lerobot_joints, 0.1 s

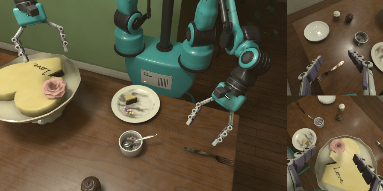R joints 24 1 93 26 81 112, 507 -271 312, 32 33 -89, 67 -74 -3, 116. L joints 26 5 121 33 71 126, 534 279 184, 52 -32 -79, -40 -91 10, 86. Torso joints 17. Camera 964 234 806, -62 -22 -76, -34 94 0
{"right_j1.pos": 24.2, "right_j2.pos": 0.6, "right_j3.pos": 92.9, "right_j4.pos": 25.9, "right_j5.pos": 80.8, "right_j6.pos": 112.2, "right_grip.pos": 100, "left_j1.pos": 26.4, "left_j2.pos": 5.0, "left_j3.pos": 121.1, "left_j4.pos": 33.2, "left_j5.pos": 70.8, "left_j6.pos": 125.7, "left_grip.pos": 74, "t1.pos": 16.8}

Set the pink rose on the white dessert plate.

{"right_j1.pos": 19.5, "right_j2.pos": 3.7, "right_j3.pos": 94.8, "right_j4.pos": 18.8, "right_j5.pos": 79.7, "right_j6.pos": 118.2, "right_grip.pos": 100, "left_j1.pos": 27.7, "left_j2.pos": 4.3, "left_j3.pos": 115.8, "left_j4.pos": 25.6, "left_j5.pos": 68.7, "left_j6.pos": 135.8, "left_grip.pos": 78, "t1.pos": 16.8}
